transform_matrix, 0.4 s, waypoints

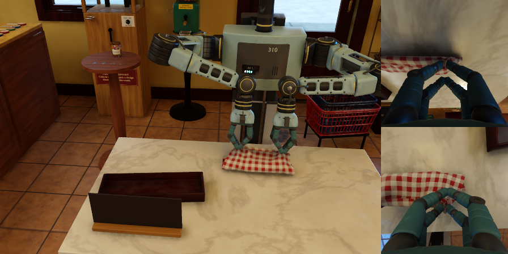R 381 -65 934, 24 -1 -97, 0 -100 1, 0, tips 19 1 130, 19 11 131, -19 7 131, -19 -8 131. L 384 84 933, 24 1 -97, -2 100 1, 0, tips 19 9 131, 19 -7 131, -19 -4 132, -19 6 132. Base. Camera 1441 -95 1606, -86 -12 -50, -14 99 0
right matrix: 0.970 -0.001 0.242 0.381 0.001 -1.000 -0.008 -0.065 0.242 0.008 -0.970 0.934; gripper: 0.000; thumb: 0.019 0.001 0.130; index: 0.019 0.011 0.131; middle: -0.019 0.007 0.131; ring: -0.019 -0.008 0.131
left matrix: -0.971 -0.016 0.240 0.384 -0.012 1.000 0.015 0.084 -0.240 0.011 -0.971 0.933; gripper: 0.000; thumb: 0.019 0.009 0.131; index: 0.019 -0.007 0.131; middle: -0.019 -0.004 0.132; ring: -0.019 0.006 0.132
base: 0.000 0.000 0.000

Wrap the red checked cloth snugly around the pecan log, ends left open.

right matrix: 0.912 0.008 0.411 0.369 0.009 -1.000 0.000 -0.064 0.411 0.003 -0.912 0.900; thumb: 0.019 0.022 0.116; index: 0.019 -0.022 0.110; middle: -0.019 -0.026 0.107; ring: -0.019 0.026 0.107
left matrix: -0.915 -0.008 0.404 0.371 -0.005 1.000 0.006 0.084 -0.404 0.004 -0.915 0.902; thumb: 0.018 -0.017 0.116; index: 0.019 0.027 0.107; middle: -0.019 0.031 0.105; ring: -0.019 -0.028 0.107
